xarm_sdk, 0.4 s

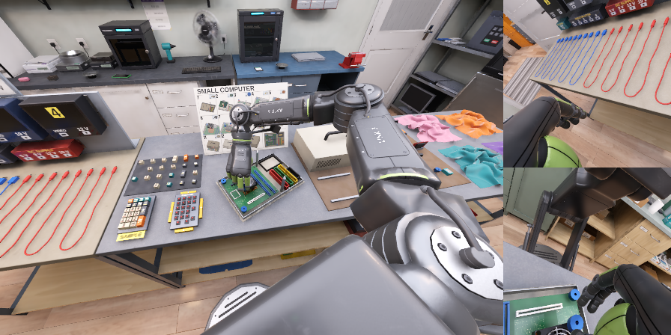R 414 -184 104, 0 0 -100, -83 55 -1, 27, tips 15 26 124, 24 68 125, 6 68 125, -10 40 66, -21 40 59. L 349 470 219, 0 0 -100, -82 -57 1, 96, tips 15 12 123, 21 -106 124, 4 -106 125, -13 -107 122, -28 -104 102. Base. Head -28 48. Camera 92 -36 573, 59 -32 -74, -47 -88 0
right.set_servo_cartesian([413.5, -184.1, 104.2, -179.7, -0.1, -123.5])
right.set_gripper_position(243)
right.move_thumb(15.1, 25.6, 124.2)
right.move_index(23.9, 67.8, 125.1)
right.move_middle(6.0, 68.3, 125.3)
right.move_ring(-9.9, 40.2, 65.7)
right.move_little(-21.0, 39.6, 59.0)
left.set_servo_cartesian([349.0, 469.9, 219.3, 179.7, 0.0, -55.4])
left.set_gripper_position(850)
left.move_thumb(15.1, 12.0, 123.1)
left.move_index(21.1, -105.7, 124.2)
left.move_middle(4.0, -106.2, 125.3)
left.move_ring(-12.5, -106.9, 121.5)
left.move_little(-28.1, -104.4, 102.2)
base.move(0.0, 0.0, 0.0)
head.move(-28.1, 47.9)

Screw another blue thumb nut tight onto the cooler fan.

right.set_servo_cartesian([420.4, -218.9, 121.9, -180.0, -0.1, -108.6])
right.move_thumb(15.4, 25.4, 124.2)
right.move_index(23.9, 67.1, 125.1)
right.move_middle(6.0, 68.2, 125.3)
right.move_ring(-10.0, 40.1, 65.5)
right.move_little(-21.5, 39.6, 58.4)
left.set_servo_cartesian([349.0, 469.9, 219.2, 179.7, 0.0, -55.4])
